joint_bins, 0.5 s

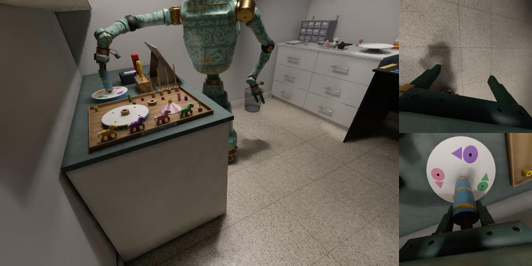R joints 91 58 -95 66 -134 87 -133, 570 -544 949, 17 -30 -94, 87 49 0, 47. L joints -30 34 -61 65 -24 -63 62, -124 393 538, 8 46 -89, 84 45 31, 110. Torso joints 338. Base. Camera 1450 408 1233, -78 -30 -55, -32 94 -6

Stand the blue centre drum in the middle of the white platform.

126 128 128 127 128 126 129 92 128 128 128 128 128 128 128 255 128 128 128 128
